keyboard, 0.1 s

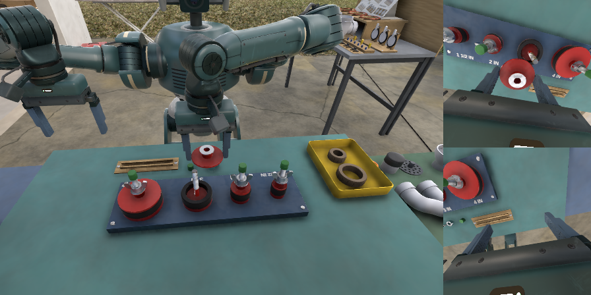R -332 302 418, 0 100 -1, -100 0 -9, 110. L -30 332 372, 0 100 1, -99 0 -10, 71. Base. Camera 473, 0 65 76, 100 -1 0

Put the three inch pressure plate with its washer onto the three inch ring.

L> a7 s10 x10
